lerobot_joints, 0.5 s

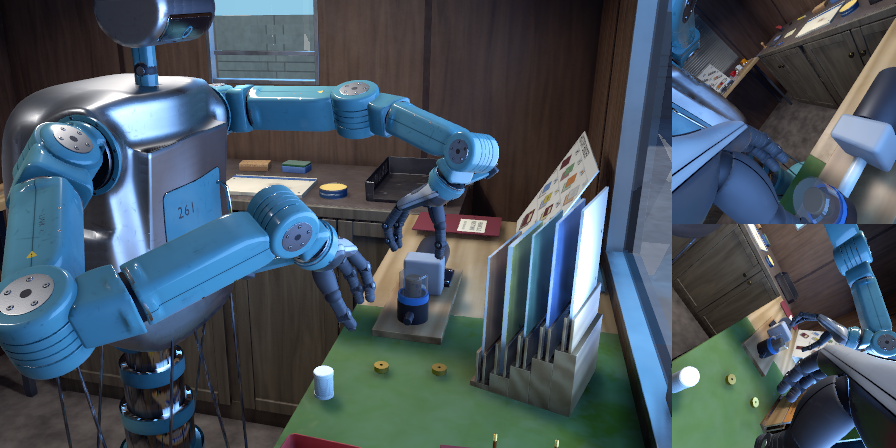R joints 56 56 -46 114 -87 60 129, 469 -170 184, 34 14 -93, 1 99 15, 50, tips 15 15 124, 21 79 125, 4 80 125. L joints 100 6 -108 45 118 -115 -159, 501 145 161, 0 0 -100, 95 -32 0, 72, tips 15 -3 125, 21 -91 125, 4 -91 125. Torso joints 337. Base. Camera 692 -979 602, -28 90 -33, 96 29 -2
{"right_j1.pos": 56.2, "right_j2.pos": 56.3, "right_j3.pos": -46.1, "right_j4.pos": 113.7, "right_j5.pos": -86.9, "right_j6.pos": 60.3, "right_j7.pos": 129.5, "right_grip.pos": 52, "right_thumb_x.pos": 15.0, "right_thumb_y.pos": 14.5, "right_thumb_z.pos": 124.3, "right_index_x.pos": 21.1, "right_index_y.pos": 79.4, "right_index_z.pos": 125.2, "right_middle_x.pos": 4.2, "right_middle_y.pos": 79.6, "right_middle_z.pos": 125.1, "left_j1.pos": 99.5, "left_j2.pos": 5.7, "left_j3.pos": -108.1, "left_j4.pos": 45.2, "left_j5.pos": 117.6, "left_j6.pos": -115.0, "left_j7.pos": -159.1, "left_grip.pos": 75, "left_thumb_x.pos": 15.2, "left_thumb_y.pos": -3.2, "left_thumb_z.pos": 125.0, "left_index_x.pos": 21.1, "left_index_y.pos": -90.6, "left_index_z.pos": 125.5, "left_middle_x.pos": 4.2, "left_middle_y.pos": -90.5, "left_middle_z.pos": 125.3, "t1.pos": 337.4, "forward.pos": 0.0, "left.pos": 0.0, "turn_left.pos": 0.0}

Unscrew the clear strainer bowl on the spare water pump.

{"right_j1.pos": 56.2, "right_j2.pos": 56.3, "right_j3.pos": -46.1, "right_j4.pos": 113.7, "right_j5.pos": -86.9, "right_j6.pos": 60.3, "right_j7.pos": 129.4, "right_grip.pos": 52, "right_thumb_x.pos": 15.1, "right_thumb_y.pos": 14.2, "right_thumb_z.pos": 124.3, "right_index_x.pos": 21.0, "right_index_y.pos": 79.9, "right_index_z.pos": 125.5, "right_middle_x.pos": 4.2, "right_middle_y.pos": 79.5, "right_middle_z.pos": 125.1, "left_j1.pos": 92.5, "left_j2.pos": 5.7, "left_j3.pos": -107.5, "left_j4.pos": 40.6, "left_j5.pos": 115.7, "left_j6.pos": -110.1, "left_j7.pos": -156.2, "left_grip.pos": 66, "left_thumb_x.pos": 15.2, "left_thumb_y.pos": -8.2, "left_thumb_z.pos": 124.0, "left_index_x.pos": 21.1, "left_index_y.pos": -82.6, "left_index_z.pos": 125.5, "left_middle_x.pos": 4.2, "left_middle_y.pos": -82.5, "left_middle_z.pos": 125.3, "t1.pos": 337.3, "forward.pos": -0.1, "left.pos": 0.0, "turn_left.pos": 0.0}
